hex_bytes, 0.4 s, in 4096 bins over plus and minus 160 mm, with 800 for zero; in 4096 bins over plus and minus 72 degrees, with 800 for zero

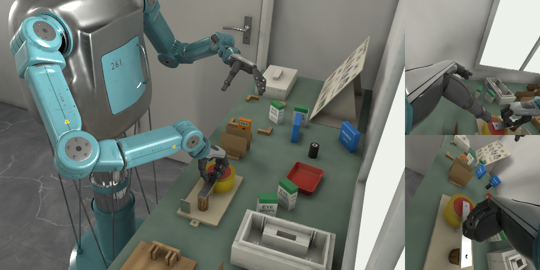R 41 755 907, -1 100 -1, 80 1 60, 23, tips 15 29 124, 24 66 125, 6 66 124. L 138 564 1114, -19 53 -83, -96 10 28, 96, tips 15 12 123, 21 -106 124, 4 -106 125. Base. Camera 846, 1 56 83, 100 -2 0

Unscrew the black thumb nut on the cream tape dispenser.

7F58048018067FA345EB3800800800800800800800800800800800800800800800000800800800800800800800800800800800800
